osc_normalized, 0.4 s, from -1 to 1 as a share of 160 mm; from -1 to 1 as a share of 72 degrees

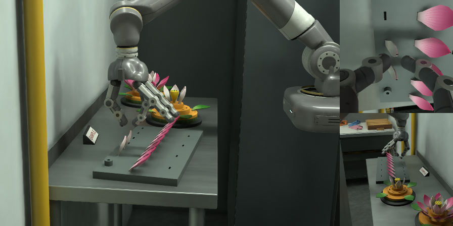R 642 204 112, -5 2 -100, -98 21 5, 13, tips 0 -20 176, 30 125 157, 0 16 178, -30 125 157. Base. Camera 497 1747 527, 2 -97 -25, -100 -3 2

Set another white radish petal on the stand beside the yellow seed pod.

[-0.007, -0.002, -0.154, 0.000, 0.000, 0.000, 0.89, 0.000, 0.025, 0.001, 0.000, 0.000, 0.000, 0.000, -0.019, 0.000, 0.000, 0.000, 0.000, 0.000, 0.000, 0.000]
